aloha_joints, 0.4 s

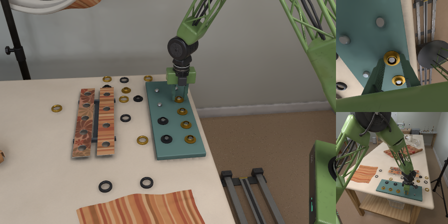R joints 15 36 119 0 25 48, 719 -174 27, 0 0 -100, -89 -46 0, 38. Torso joints 666. Base. Camera 436 830 784, 24 -74 -62, -94 -34 4
[0.257, 0.631, 2.072, -0.004, 0.439, 0.835, 0.36, 0.666, 0.000, 0.000, 0.000]

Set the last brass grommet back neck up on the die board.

[0.241, 0.639, 1.955, -0.003, 0.547, 0.851, 0.36, 0.666, 0.000, 0.000, 0.000]
